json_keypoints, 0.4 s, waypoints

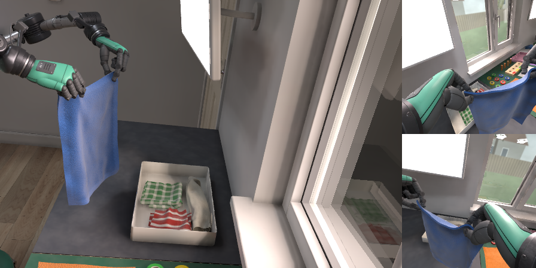R 560 -128 408, 36 44 -82, 93 -20 30, 0, tips 15 40 123, 19 55 124, 7 45 63, -10 43 56, -22 42 51. L 624 41 406, 8 -51 -86, -91 32 -27, 0, tips 12 -39 123, 17 -52 124, 7 -45 63, -10 -43 56, -22 -42 51. Base. Camera 797 -1096 808, 9 89 -44, 99 -4 13
{"right": {"points": [516.8, -181.0, 506.7, 550.6, -126.1, 405.1, 569.2, -130.1, 411.1], "thumb": [15.2, 39.6, 122.9], "index": [18.8, 55.0, 123.6], "middle": [6.7, 44.7, 62.8], "ring": [-10.3, 43.2, 55.9], "little": [-22.1, 41.8, 50.9]}, "left": {"points": [614.2, 102.5, 508.8, 614.7, 44.2, 403.4, 632.8, 37.9, 408.9], "thumb": [11.5, -38.8, 123.0], "index": [16.7, -51.8, 124.2], "middle": [6.6, -45.2, 63.2], "ring": [-9.7, -43.1, 55.8], "little": [-21.9, -42.1, 50.6]}, "base": [0.0, 0.0, 0.000]}

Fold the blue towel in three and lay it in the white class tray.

{"right": {"points": [534.7, -175.6, 516.5, 557.8, -119.1, 412.7, 577.2, -120.2, 418.4], "thumb": [17.2, 58.2, 115.0], "index": [19.6, 39.6, 117.0], "middle": [6.7, 44.4, 62.9], "ring": [-10.4, 43.5, 55.8], "little": [-21.7, 41.8, 50.8]}, "left": {"points": [606.3, 114.2, 516.0, 609.1, 55.8, 410.7, 627.8, 50.8, 415.9], "thumb": [17.9, -58.9, 115.0], "index": [20.5, -34.0, 115.5], "middle": [6.5, -45.2, 63.1], "ring": [-9.8, -43.3, 55.6], "little": [-21.2, -41.3, 51.2]}}
